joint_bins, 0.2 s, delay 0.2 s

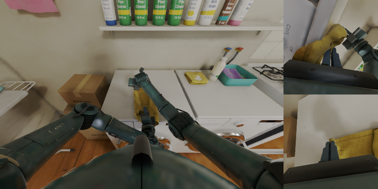R joints 48 -12 -32 55 7 -62 33, 663 55 899, 61 24 -75, 11 -97 -22, 3. L joints 60 3 -119 93 -19 -105 -140, 461 -23 879, 99 7 -13, 11 23 97, 5. Torso joints 429. Base. Head 0 45. Camera 111 0 1359, 71 0 -71, 0 -100 0

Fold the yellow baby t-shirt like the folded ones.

124 131 134 131 134 133 128 0 128 129 128 129 128 128 128 15 128 128 128 128 128 128
